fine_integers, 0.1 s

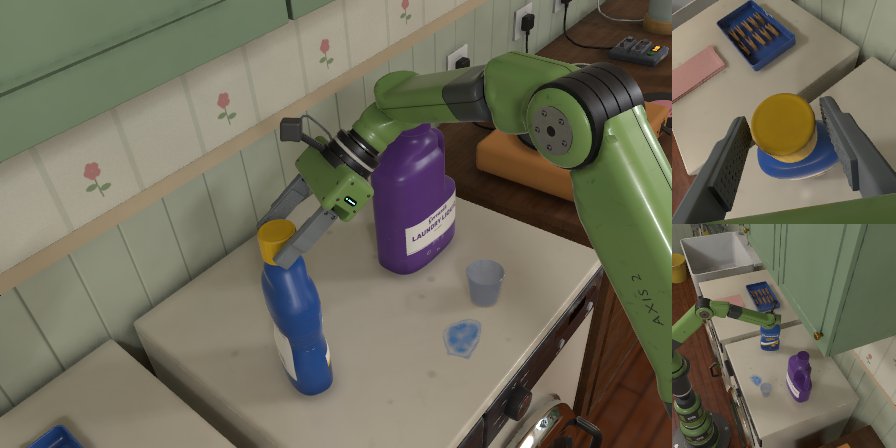R 362 397 248, -26 75 -61, 95 32 -1, 63. Camera -235 292 735, 79 3 -61, -5 -99 -11
36238,39713,24822,-13509,-18803,-6545,6317

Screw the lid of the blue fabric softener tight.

36155,39666,24787,-11943,-19575,-5842,6316
